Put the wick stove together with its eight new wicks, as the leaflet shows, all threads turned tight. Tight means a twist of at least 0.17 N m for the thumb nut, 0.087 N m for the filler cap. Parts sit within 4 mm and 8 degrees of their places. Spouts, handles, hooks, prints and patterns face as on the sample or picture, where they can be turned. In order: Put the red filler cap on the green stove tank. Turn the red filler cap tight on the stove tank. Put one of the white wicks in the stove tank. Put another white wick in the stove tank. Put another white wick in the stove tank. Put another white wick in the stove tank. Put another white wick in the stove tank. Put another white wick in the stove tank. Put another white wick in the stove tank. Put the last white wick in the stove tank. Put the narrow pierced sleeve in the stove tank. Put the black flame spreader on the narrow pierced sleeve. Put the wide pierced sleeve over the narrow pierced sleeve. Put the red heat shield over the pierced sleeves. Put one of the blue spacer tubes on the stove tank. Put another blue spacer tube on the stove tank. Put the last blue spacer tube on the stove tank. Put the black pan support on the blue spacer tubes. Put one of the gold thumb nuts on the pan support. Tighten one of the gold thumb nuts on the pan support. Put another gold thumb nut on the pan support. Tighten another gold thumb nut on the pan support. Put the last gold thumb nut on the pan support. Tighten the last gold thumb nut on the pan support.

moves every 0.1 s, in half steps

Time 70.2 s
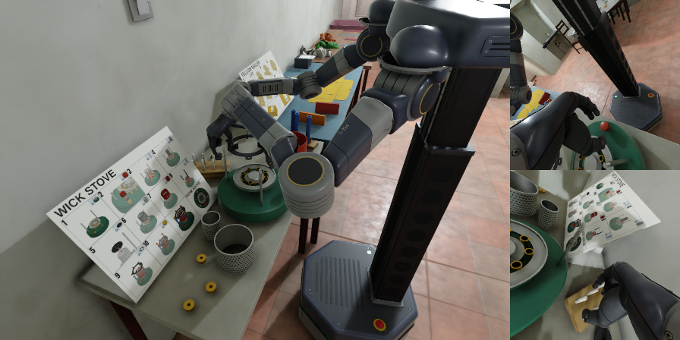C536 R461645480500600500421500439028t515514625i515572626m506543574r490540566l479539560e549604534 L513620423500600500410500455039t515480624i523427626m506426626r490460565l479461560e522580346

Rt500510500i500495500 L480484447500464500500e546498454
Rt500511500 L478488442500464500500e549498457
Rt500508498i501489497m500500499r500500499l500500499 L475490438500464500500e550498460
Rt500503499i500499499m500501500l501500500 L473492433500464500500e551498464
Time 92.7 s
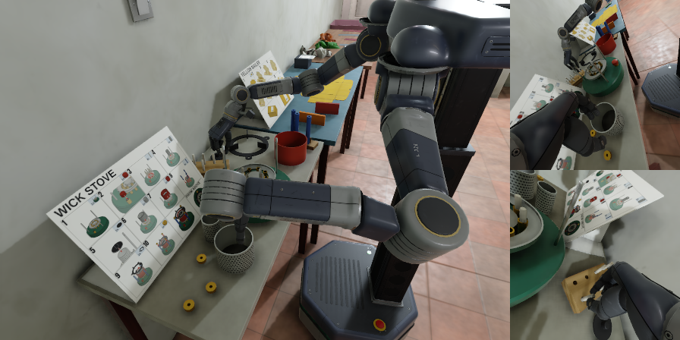C536 R460654491500600500421500439000t515535624i516556626m507543574r490540566l479539560e552603538 L487623362500600500507500400039t515480624i523427626m506426626r490460565l479461560e560582325

Rt501503499i501496498
Rt501508498i502492497m500500497r500500497l500500498
Rt501511497i502490496l501500497
R502494501m500500497r500500497
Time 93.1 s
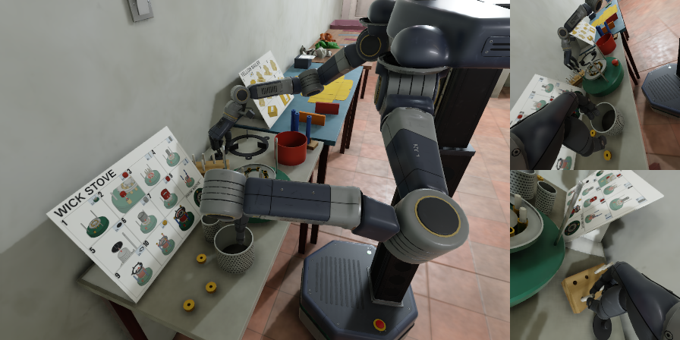C536 R460654491500600500421500439000t515536624i517555625m507543572r490540564l479539558e552603538 L487624362500600500507500400039t515480624i523427626m506426626r490460565l479461560e560582325

R502476501t501510497i501489496m500500497r500500497l501501497
R504454500500502500500m500500497r500500497
R509438493500512500500m500500497r500500497l500500498e498480516
R515430484499522502500m500500497r500500497l500500498
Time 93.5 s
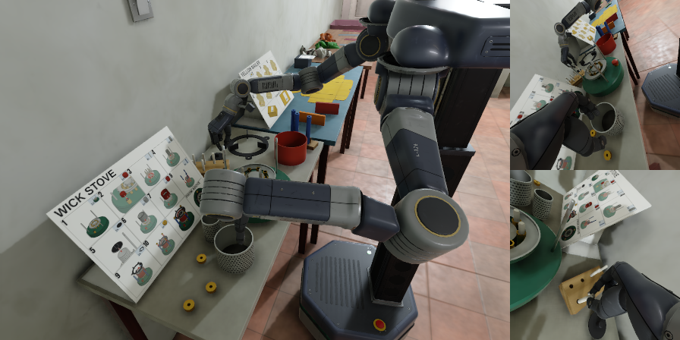C536 R461645490500600500418500442000t515536624i516555625m507543568r490540560l479540555e551600540 L487623362500600500507500400039t515480624i523427626m506426626r490460565l479461560e560582325

R523444475500526500500
R527462470500528500500m500500497r500501497l500501498
R528472468500530500500
R528478466500534500500
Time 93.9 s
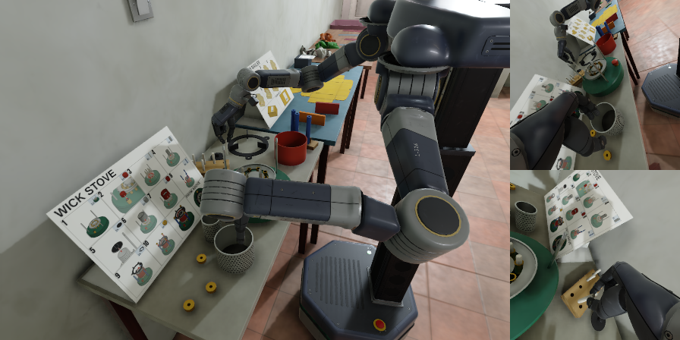C536 R466635484499600500408499461000t515536624i516555625m507544565r491541557l479540552e552600540 L487624362500600500507500400039t515480624i523427626m506426626r490460565l479461560e560582325

R530482462500536500500m500501498r499501499l500501499
R533482461499536502500
R536482458499536502500e484506474
R540484453499536502500m500501499r500502499e478502470
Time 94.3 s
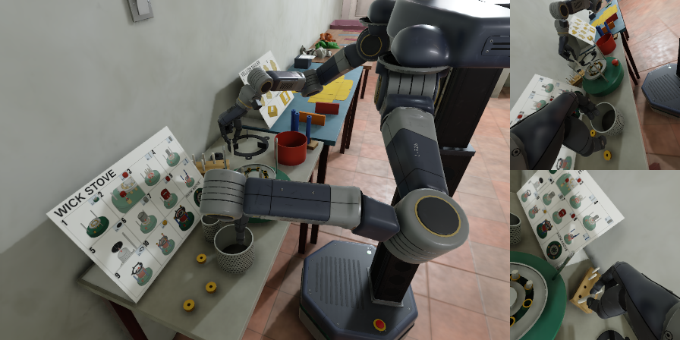C536 R472632476498600500401498484000t515536624i516555625m507545563r490542556l478541551e550603535 L487624362500600500507500400039t515480624i523427626m506426626r490460565l479461560e560582325

R537486455500536500500
R537488456500534500500
R533488459500534500500
R531490465500536500500
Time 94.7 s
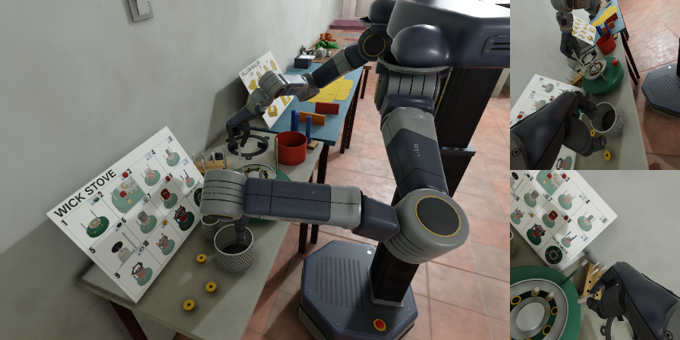C536 R480629465498600501401498515000t515536624i516555625m507545563r490543556l478541551e544604526 L487624362500600500507500400039t515480624i523427626m506426626r490460565l479461560e560582325

R528494468499534502500
R527496470499530502500
R527498470500520500500
R527500470501510498500
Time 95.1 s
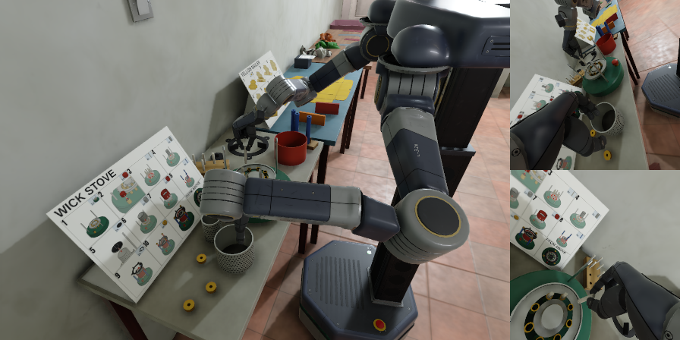C536 R486628458497600501407497536000t515536624i516555625m507545563r490543556l478541551e540604516 L487624362500600500507500400039t515480624i523427626m506426626r490460565l479461560e560582325

R518500481
R506500496
hold
hold
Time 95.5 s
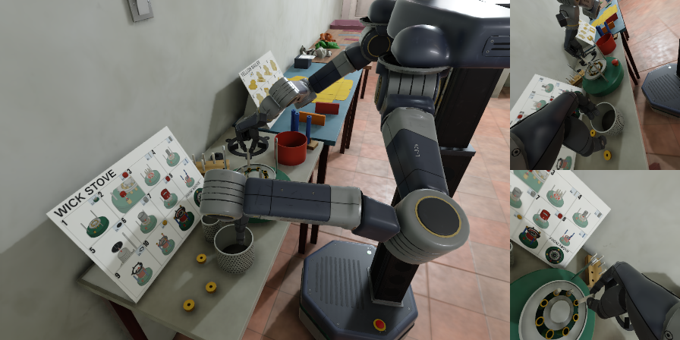C536 R488628455498600501407497538000t515536624i516555625m507545563r490543556l478541551e539604514 L487623362500600500507500400039t515480624i523427626m506426626r490460565l479461560e560582325

hold
hold
R502510501497500501500e502500505
R501522503496500500500
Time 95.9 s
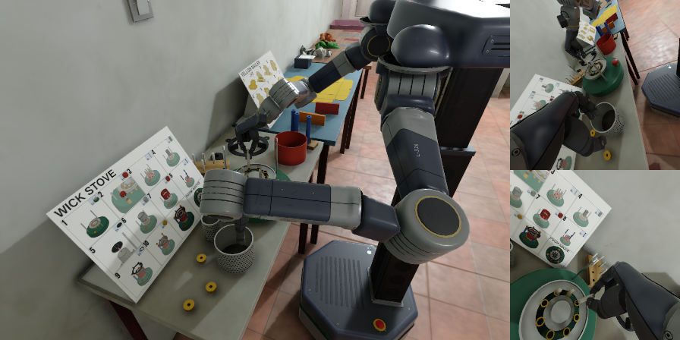C536 R488630455498600500407498538000t515536624i516555625m507545563r490543556l478541551e540604514 L487623362500600500507500400039t515480624i523427626m506426626r490460565l479461560e560582325

R503524503
R503518503
R501510503
hold
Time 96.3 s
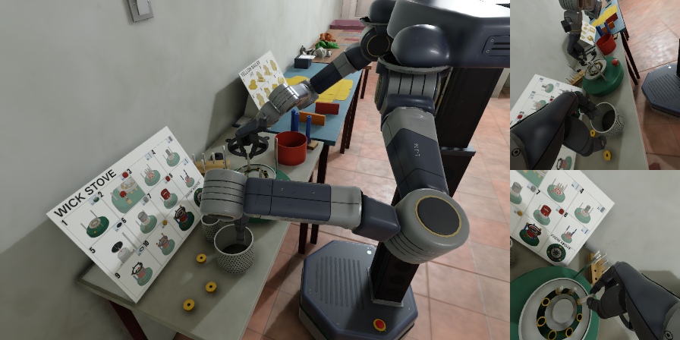C536 R488633455498600500407498538000t515536624i516555625m507545563r490543556l478541551e542606515 L487623362500600500507500400039t515480624i523427626m506426626r490460565l479461560e560582325

hold
R504500501
R504502501
R502512501
R502522501
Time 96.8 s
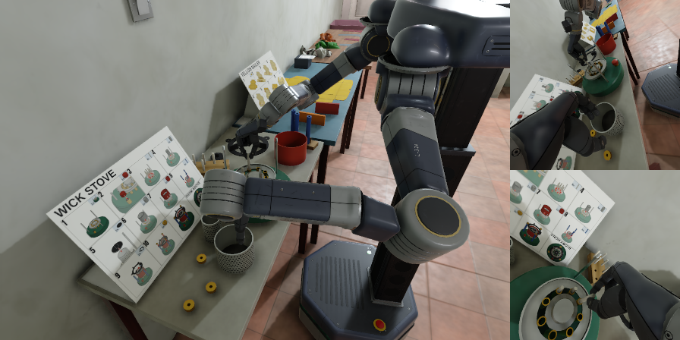C536 R488634455498600500407498538000t515536624i516555625m507545563r490543556l478541551e542607515 L487624362500600500507500400039t515480624i523427626m506426626r490460565l479461560e560582325

R504528501
R503530503
R501530503
R502530501
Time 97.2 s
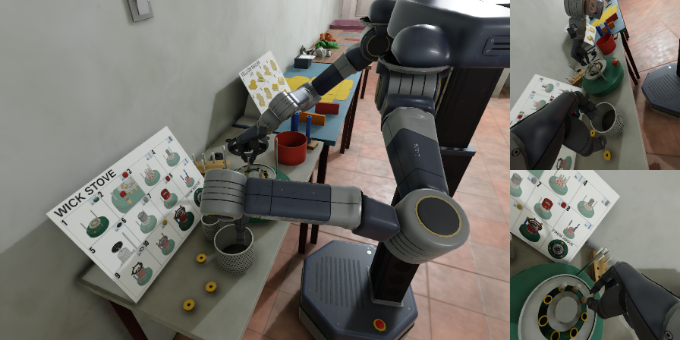C536 R488639455498600500407498538000t515536624i516555625m507545563r490543556l478541551e544609516 L487623362500600500507500400039t515480624i523427626m506426626r490460565l479461560e560582325

R504530501e506506502
R504528501
R501518503
hold
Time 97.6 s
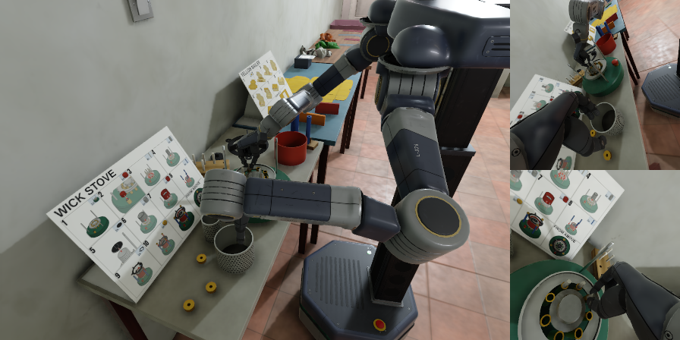C536 R488644455497600499407498538000t515536624i516555625m507545563r490543556l478541551e545610516 L487623362500600500507500400039t515480624i523427626m506426626r490460565l479461560e559582325

hold
hold
R504504501t501505498i501495498
R504500501t500501500i500500501
R502498501t500499500i500501500
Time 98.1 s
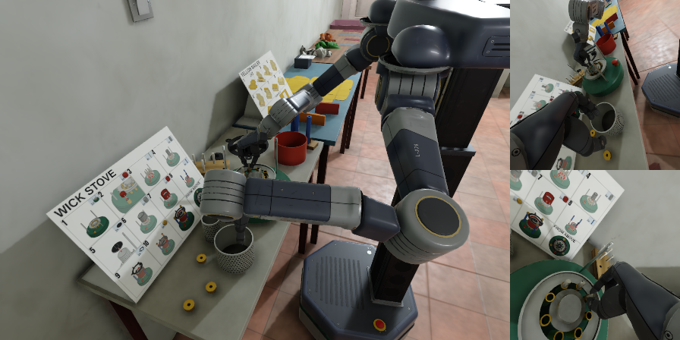C536 R488644455498600499407498538000t515536624i516556626m507545563r490543556l478541551e545610516 L487624362500600500507500400039t515480624i523427626m506426626r490460565l479461560e559582325

R502494501t500497500i500502499
R502478501t500496500i499503499
R501456503500498500500t500494500i499507500m500500502r500499502l500499502
R493432506500488500500t500497500m500497504r500496503l500499504
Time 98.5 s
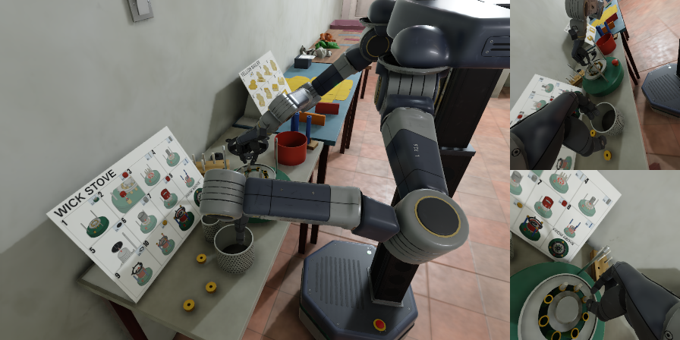C536 R487639455498600500407498537006t515531624i516560625m507545563r490543556l478541552e544609516 L487623362500600500507500400039t515480624i523427626m506426626r490460565l479461560e560582325

R483420510500476500500m500498507r500499505l500499503e472462521
R469428520500472500500m500499504r500499503l501499505e476458529
R457444526500472500500m500500503r500500502
R450460528500468500500m499500502r500501504l501499504
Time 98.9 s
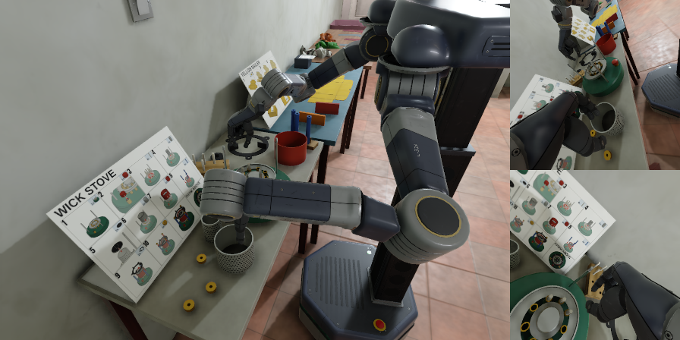C536 R480624459498600500402498518009t515530624i515564626m507543569r490541561l479540557e539601521 L487623362500600500507500400039t515480624i523427626m506426626r490460565l479461560e560582325

R445472530500466500500r500501504l500500502
R437482535500466500500m500500502r500500502
R431490539500466500500m500500502r500499501
R428498540500466500500m500500502r500499501e494474521
